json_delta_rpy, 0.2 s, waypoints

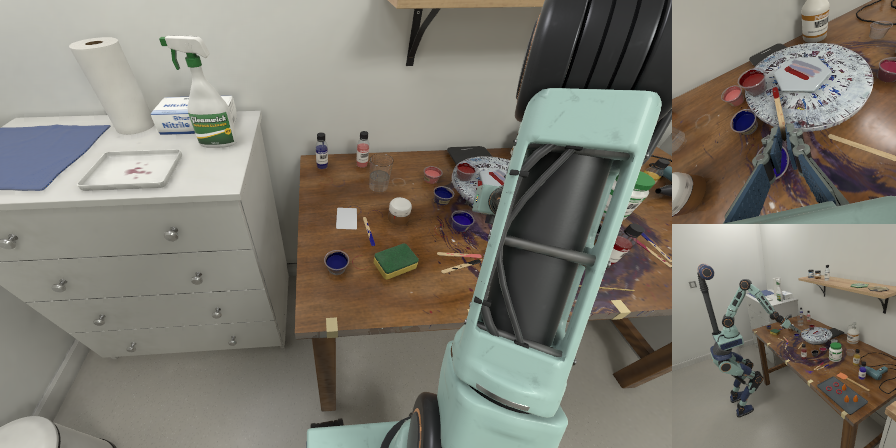R 578 -305 86, 70 -27 -66, -35 -94 1, 9. Base. Head -4 45. Camera 1 129 612, 71 -5 -71, -7 -100 0

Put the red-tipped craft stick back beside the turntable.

{"arm": {"position": {"x": 0.0, "y": 0.0, "z": -3.0}, "grip": 0.05}, "base": {"forward": 0.1, "left": -0.1, "turn_left": 0.0}}
